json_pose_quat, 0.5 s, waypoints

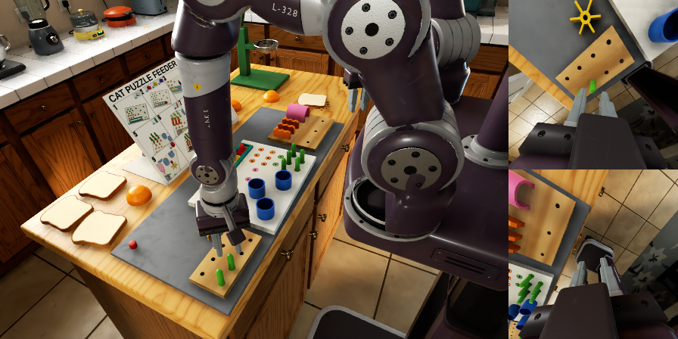R 239 -373 134, -1 0 -100, -78 -63 1, 27. L 333 238 98, 1 -1 -100, -77 -64 0, 27. Base. Camera 56 564 640, 41 -66 -63, -87 -48 -6
{"right": {"position": [0.239, -0.373, 0.134], "rotation": [0.003, 0.903, -0.429, -0.004], "gripper": 0.027}, "left": {"position": [0.333, 0.238, 0.098], "rotation": [0.002, 0.905, -0.425, 0.004], "gripper": 0.027}, "base": [0.000, 0.000, 0.000]}

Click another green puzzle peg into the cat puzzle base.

{"right": {"position": [0.240, -0.375, 0.134]}, "left": {"position": [0.332, 0.239, 0.063], "rotation": [-0.001, 0.905, -0.425, 0.004]}}
